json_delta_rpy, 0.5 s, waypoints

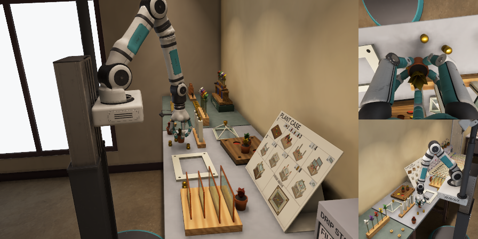R 359 181 892, 0 1 -100, 91 42 0, 41, tips 0 -28 146, 27 -8 146, 17 23 146, -17 23 146, -27 -9 146. Base. Camera 158 -1187 1430, 14 94 -31, 99 -16 -5

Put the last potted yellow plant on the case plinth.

{"arm": {"position": {"x": 43.3, "y": -12.7, "z": 117.5}, "rotation": {"roll": 0.1, "pitch": 0.0, "yaw": 0.6}, "grip": 0.16, "thumb": {"thumb_x": 0.0, "thumb_y": 16.0, "thumb_z": -7.6}, "index": {"index_x": -22.8, "index_y": 7.2, "index_z": -11.5}, "middle": {"middle_x": -13.9, "middle_y": -19.0, "middle_z": -12.0}, "ring": {"ring_x": 12.3, "ring_y": -16.7, "ring_z": -10.7}, "little": {"little_x": 22.4, "little_y": 7.5, "little_z": -11.6}}, "base": {"forward": -0.1, "left": 0.0, "turn_left": 0.0}}
